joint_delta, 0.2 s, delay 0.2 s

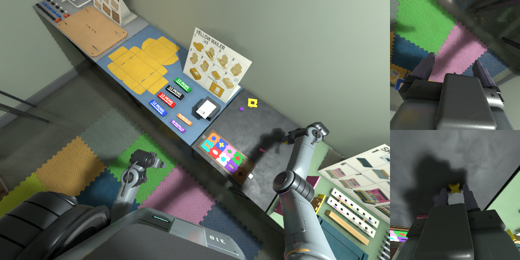R joints 37 12 22 41 21 -80 -46, 566 -494 27, -1 0 -100, 2 -100 0, 39. L joints -41 -3 3 132 -6 -90 1, 200 250 58, 0 0 -100, 0 -100 0, 94. Torso joints 490. Base. Camera 210 15 834, 30 9 -95, 29 -96 0

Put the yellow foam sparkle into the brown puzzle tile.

R504500505482494516504480 B500500500
